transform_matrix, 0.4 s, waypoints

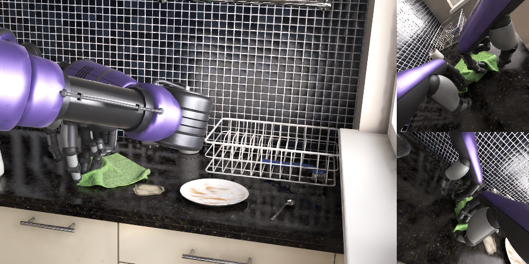R 523 313 42, 0 0 -100, 75 66 0, 45, tips 26 46 218, 42 117 220, 11 117 219, -17 70 115, -37 68 105. L 536 468 43, -7 2 -100, -95 30 8, 45, tips 26 -46 218, 41 -117 220, 11 -117 219, -17 -70 116, -37 -68 104. Camera -12 -1170 614, 52 81 -27, 85 -53 4
right matrix: -0.661 0.750 0.001 0.523 0.750 0.661 0.002 0.313 0.001 0.002 -1.000 0.042; gripper: 0.045; thumb: 0.026 0.046 0.218; index: 0.042 0.117 0.220; middle: 0.011 0.117 0.219; ring: -0.017 0.070 0.115; little: -0.037 0.068 0.105
left matrix: -0.296 -0.952 -0.073 0.536 -0.955 0.295 0.017 0.468 0.006 0.075 -0.997 0.043; gripper: 0.045; thumb: 0.026 -0.046 0.218; index: 0.041 -0.117 0.220; middle: 0.011 -0.117 0.219; ring: -0.017 -0.070 0.116; little: -0.037 -0.068 0.104

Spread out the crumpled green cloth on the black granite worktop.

right matrix: -0.661 0.750 0.001 0.529 0.750 0.661 0.001 0.309 0.001 0.002 -1.000 0.090; index: 0.041 0.118 0.219; ring: -0.017 0.070 0.116
left matrix: -0.295 -0.953 -0.065 0.543 -0.955 0.295 0.019 0.468 0.001 0.068 -0.998 0.090; thumb: 0.026 -0.047 0.218; middle: 0.012 -0.117 0.219
